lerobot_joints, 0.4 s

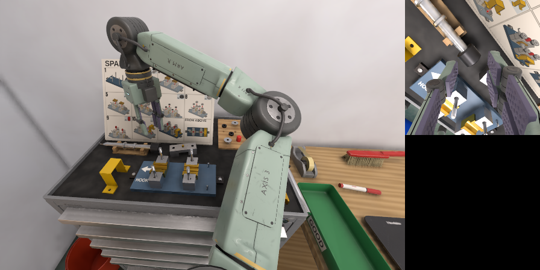R joints 26 112 -66 93 -65 111 27, 644 197 1069, -1 0 -100, 76 -65 -1, 37. Torso joints 604. Base. Camera 242 6 1348, 79 5 -61, 7 -100 0
{"j1.pos": 26.0, "j2.pos": 112.1, "j3.pos": -66.0, "j4.pos": 92.6, "j5.pos": -64.6, "j6.pos": 111.4, "j7.pos": 26.8, "grip.pos": 31, "t1.pos": 604.2, "forward.pos": 0.0, "left.pos": 0.0, "turn_left.pos": 0.0}

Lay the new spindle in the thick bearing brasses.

{"j1.pos": 17.0, "j2.pos": 111.7, "j3.pos": -69.4, "j4.pos": 88.4, "j5.pos": -67.6, "j6.pos": 109.6, "j7.pos": 2.5, "grip.pos": 31, "t1.pos": 605.2, "forward.pos": -0.1, "left.pos": 0.1, "turn_left.pos": 0.0}
